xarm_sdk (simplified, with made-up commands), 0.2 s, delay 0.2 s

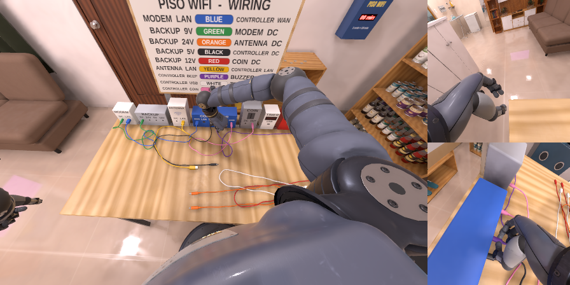R 582 -276 35, 30 13 -94, -57 -77 -29, 0, tips 17 36 106, 19 56 107, 6 45 63, -10 43 56, -22 42 51. L 443 420 175, 35 -4 -93, -11 -99 0, 22, tips 14 -28 124, 23 -65 125, 7 -66 125, -10 -40 66, -22 -39 59. Base. Head -26 54. Camera 114 -31 624, 53 -26 -81, -44 -90 0
right.set_servo_cartesian([581.6, -275.6, 35.3, -163.0, -9.2, -39.3])
right.set_gripper_position(0)
right.move_thumb(17.2, 36.5, 105.6)
right.move_index(18.8, 56.2, 107.4)
right.move_middle(6.5, 45.0, 62.7)
right.move_ring(-10.3, 43.2, 55.7)
right.move_little(-21.9, 42.2, 50.7)
left.set_servo_cartesian([443.0, 419.7, 174.6, 179.9, -20.8, -6.4])
left.set_gripper_position(199)
left.move_thumb(14.5, -28.3, 124.2)
left.move_index(23.3, -65.4, 125.3)
left.move_middle(6.7, -66.1, 125.0)
left.move_ring(-9.8, -40.0, 65.8)
left.move_little(-21.5, -39.5, 59.1)
base.move(0.0, 0.0, 0.0)
head.move(-25.9, 54.3)

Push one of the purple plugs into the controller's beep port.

right.set_servo_cartesian([594.2, -281.9, 35.6, -162.9, -9.4, -39.3])
right.move_thumb(21.0, 54.5, 95.7)
right.move_index(22.7, 37.8, 94.3)
right.move_ring(-10.7, 42.8, 55.2)
right.move_little(-21.3, 41.5, 51.3)
left.set_servo_cartesian([443.9, 419.3, 174.4, 180.0, -20.8, -6.4])
left.move_thumb(14.6, -28.2, 124.2)
left.move_index(23.4, -65.5, 125.3)
left.move_middle(6.7, -66.1, 124.9)
left.move_ring(-9.8, -39.9, 65.7)
left.move_little(-21.2, -39.4, 58.5)
